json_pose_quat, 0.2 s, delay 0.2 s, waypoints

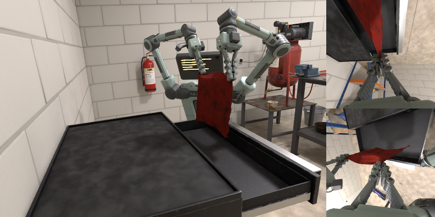R 409 115 1170, 44 44 -79, -72 -35 -60, 2. L 568 281 1172, 47 19 -86, -66 72 -20, 2. Camera 1367 451 1291, -83 -49 -28, -49 87 -7
{"right": {"position": [0.409, 0.115, 1.170], "rotation": [0.316, -0.818, 0.473, -0.084], "gripper": 0.002}, "left": {"position": [0.568, 0.281, 1.172], "rotation": [0.263, -0.371, 0.890, -0.003], "gripper": 0.002}}

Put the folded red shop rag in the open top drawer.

{"right": {"position": [0.394, 0.141, 1.150], "rotation": [0.316, -0.822, 0.467, -0.082], "gripper": 0.000}, "left": {"position": [0.553, 0.307, 1.152], "rotation": [0.261, -0.373, 0.890, -0.005], "gripper": 0.000}}
